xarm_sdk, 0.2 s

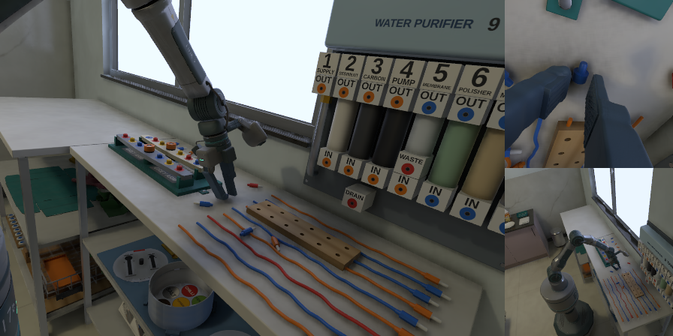R 637 160 862, 33 -11 -94, 90 33 28, 21. Base. Camera 292 -493 1197, 50 80 -33, 87 -48 15
arm.set_servo_cartesian([636.7, 160.2, 861.5, 163.5, 11.9, 106.8])
arm.set_gripper_position(195)
base.move(0.0, 0.0, 0.0)

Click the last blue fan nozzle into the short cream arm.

arm.set_servo_cartesian([635.3, 159.9, 871.9, 164.6, 4.3, 106.9])
arm.set_gripper_position(269)
